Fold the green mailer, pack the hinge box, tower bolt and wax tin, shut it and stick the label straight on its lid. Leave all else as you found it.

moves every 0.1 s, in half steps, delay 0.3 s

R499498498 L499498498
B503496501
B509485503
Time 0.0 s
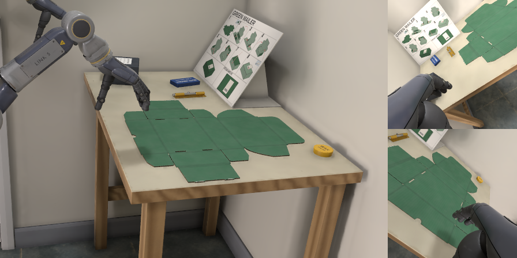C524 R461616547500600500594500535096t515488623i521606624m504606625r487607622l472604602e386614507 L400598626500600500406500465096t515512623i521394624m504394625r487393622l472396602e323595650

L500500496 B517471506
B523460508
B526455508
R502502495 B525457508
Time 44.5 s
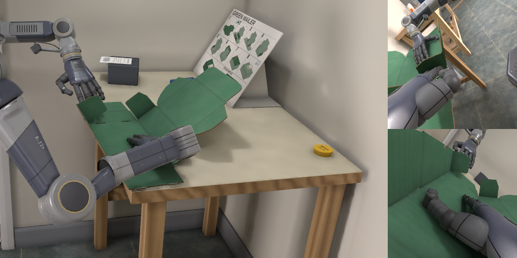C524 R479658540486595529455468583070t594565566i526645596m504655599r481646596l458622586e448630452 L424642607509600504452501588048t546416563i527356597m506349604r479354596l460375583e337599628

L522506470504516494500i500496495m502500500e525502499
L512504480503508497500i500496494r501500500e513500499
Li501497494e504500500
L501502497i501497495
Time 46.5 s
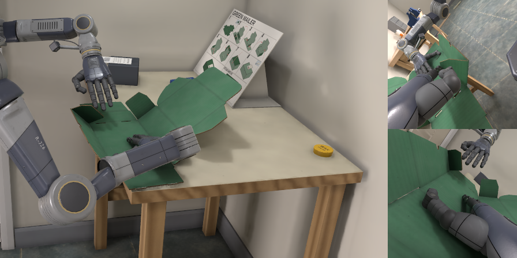C524 R479658540486595529455468583070t594565566i526645596m504656599r481646596l458622586e448630452 L437632597515599499467506594050t546416563i525355595m504347602r482355598l460377585e349594629

L452480444496444506500e427480501
L454480439497442508500i500501502
L459480435497444508500
L466482436496448506500i499500500
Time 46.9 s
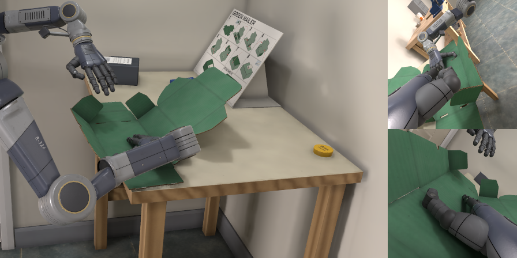C524 R479658540486595529455468583070t594565566i526645596m504656599r481646596l458622586e448630452 L428623588510599497433509574050t546416563i527354594m504347602r482355598l460377585e336591630

L476486449498458505500i500499498
L484490465498472505500
L493496481499486503500i500498498
Li500497496
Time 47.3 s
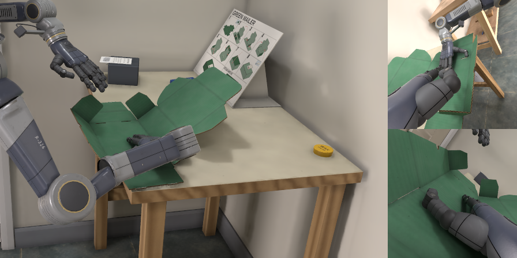C524 R479658540486595529455468583070t594565566i526645596m504656599r481646596l458622586e448630452 L421619576506600499411506546049t546416563i527355596m504347602r482355598l460377585e331581631

Li500497497
L500500500498500501500i500501501
hold
L502500499500498500500t509503505i498517516m500523517r503524518l503509509
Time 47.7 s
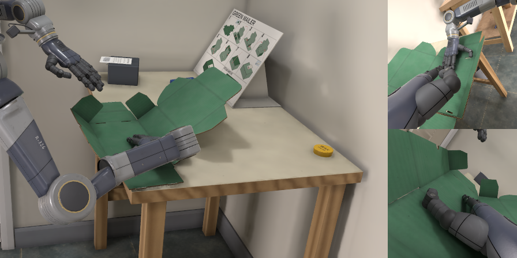C524 R479658540486595529455468583070t594565566i526645596m504656599r481646596l458622586e448630452 L419618573505600499407505537050t546416563i527354594m504347602r482355598l460377585e332579631

L507500495500494500500t522517523i495536526m500548524r505542524l511520518e508488503
L511502489500488500500t520542545i495532522m500540519r504533520l511517515
L519502484500476500500t490571556i497521512m500525508
L526502479500468500500t451579541m500507501r501503502
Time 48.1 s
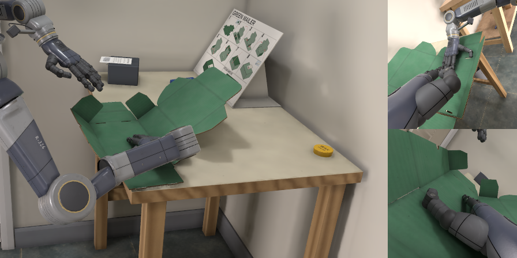C524 R479658540486595529455468583070t594565566i526645596m504656599r481646596l458622586e448631452 L419618573505600498407505536040t550417565i526365606m504358612r484367608l462381590e332578632

L529502476500464500500t449556519
L531502475500462500500t466531501
L531502475500462500500t487513497
L532504477500462500500
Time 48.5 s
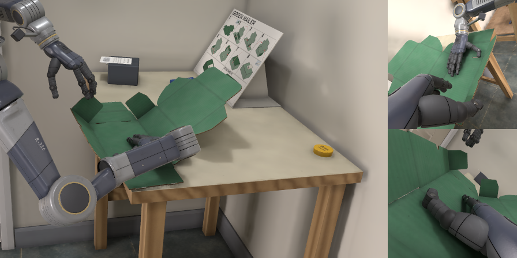C524 R479658540486595529455468583070t594565566i526645596m504656599r481646596l458622586e449631452 L424619569505600499402505517084t538492626i521394624m504393625r487392622l471395602e345574632

L530508477501464497500l501500500
L524516480500468496500
L516536485501478493500
Re505494502 L510556492504486488500l500499500e532528489
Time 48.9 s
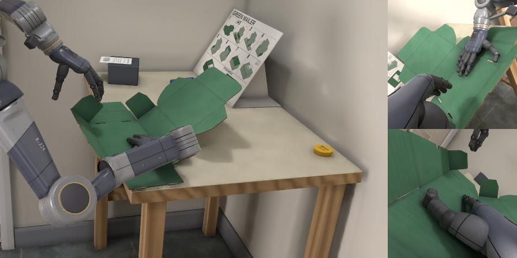C524 R479658540486595529455468583070t594565566i526645596m504656599r481646596l458622586e449631452 L431620564505600501401505489096t516512623i521394624m504393625r488393622l472396602e365571628

Re505492502 L506566498503494486500e515536494
L504566500502500488500l500500501e501542497
L508560503501500493500e501536497
L511548506
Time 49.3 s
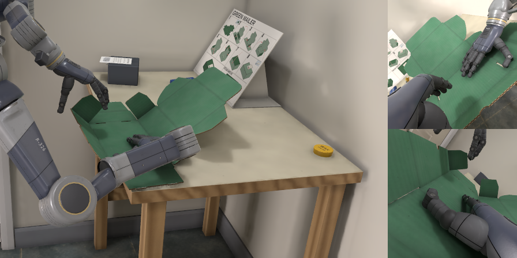C524 R479658540486595529455468583070t594565566i526645596m504656599r481646596l458622586e449631452 L434629561512599504404513474096t515512623i521394624m504393625r488393622l472395602e373576625

L521530509501500502500l500499499
L529512514499500507500
L534504514497500514500
L536500516495500519500
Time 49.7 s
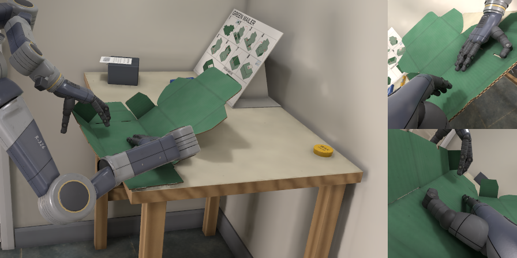C524 R479658540486595529455468583070t594565566i526645596m504656599r481646596l458622586e448630452 L437641562516599505405517474096t515512623i521394624m504393625r488393622l472398603e374582625

L537504517494500522500t500497501e512478497
L535512518495500519500t500494502e518482491
L527520515497498514500t501491503
L518530512499498509500t501489504
